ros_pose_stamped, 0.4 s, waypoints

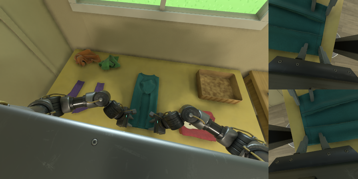R 298 -58 819, 0 43 -90, 100 2 0, 38. L 294 73 819, 1 -43 -91, -100 -2 0, 37. Base. Head 12 60. Camera 114 14 1567, 49 10 -87, 20 -98 0
right_pose: {position: {x: 0.2983, y: -0.0581, z: 0.8191}, orientation: {x: -0.684, y: -0.696, z: -0.155, w: 0.154}}
right_gripper: {position: 0.0376}
left_pose: {position: {x: 0.2942, y: 0.0730, z: 0.8191}, orientation: {x: 0.695, y: -0.685, z: 0.156, w: 0.152}}
left_gripper: {position: 0.0369}
base: {forward: 0.0000, left: 0.0000, turn_left: 0.000}
head: {pan: 0.202, tilt: 1.050}

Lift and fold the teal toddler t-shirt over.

right_pose: {position: {x: 0.3026, y: -0.0593, z: 0.8171}, orientation: {x: -0.685, y: -0.696, z: -0.155, w: 0.149}}
right_gripper: {position: 0.0232}
left_pose: {position: {x: 0.2981, y: 0.0738, z: 0.8171}, orientation: {x: 0.695, y: -0.685, z: 0.155, w: 0.151}}
left_gripper: {position: 0.0236}
head: {pan: 0.201, tilt: 1.050}
